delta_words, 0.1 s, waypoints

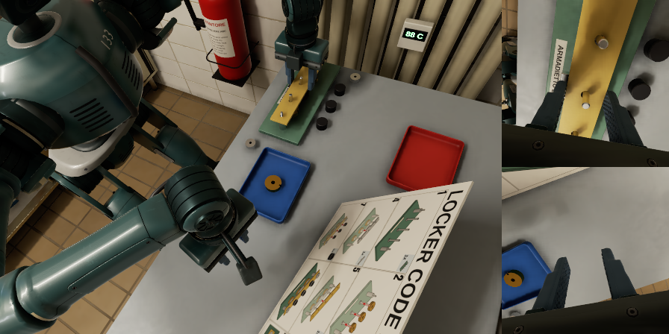R -106 529 152, 1 100 0, -66 1 -75, 38. L 42 587 578, -1 100 0, 87 1 -48, 44. Base. Camera 655, -12 86 50, 99 14 0

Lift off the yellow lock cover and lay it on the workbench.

R right 0 tipaway 0 L up 15 tipaway 0 close 10 B500500501
